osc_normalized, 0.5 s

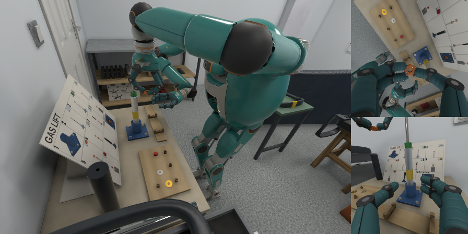R 402 -52 128, 94 35 2, 35 -94 -1, 45, tips 0 -31 145, 12 31 147, -12 31 147. L 481 90 273, -2 -1 -100, 83 -56 -1, 14, tips 0 18 130, 12 -13 131, -12 -13 131. Base. Camera 583 610 559, -32 -74 -60, -94 34 7

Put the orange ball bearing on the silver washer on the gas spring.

[0.000, 0.000, 0.000, 0.000, 0.000, 0.000, 0.28, 0.000, 0.000, 0.000, 0.000, 0.000, 0.000, 0.000, 0.000, 0.000, 0.177, -0.449, 0.485, 0.010, -0.017, 0.265, 1.00, 0.000, 0.000, 0.000, 0.000, 0.000, 0.000, 0.000, 0.000, 0.000, 0.000, 0.000, 0.000]
